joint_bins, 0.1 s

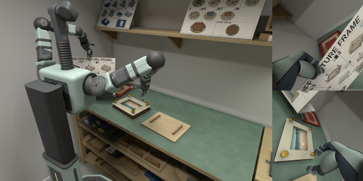R joints 147 53 13 126 19 6 -63, 454 -250 1034, 0 0 -100, 88 48 0, 44, tips 12 11 105, 20 68 106, 5 68 105, -8 34 56. L joints 168 17 18 107 42 -34 -2, 480 250 1247, -19 -6 -98, -92 -35 20, 0, tips 13 -32 104, 17 -42 105, 3 -42 105, -11 -42 101. Torso joints 828. Base. Camera -527 -744 1617, 79 44 -43, 49 -87 -1

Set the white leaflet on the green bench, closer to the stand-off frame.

128 128 128 128 128 128 128 142 128 128 128 128 128 128 128 128 128 128 128 128 130 130 126 129 125 128 120 1 128 128 128 128 128 128 128 128 128 128 128 128 128 128 128 128
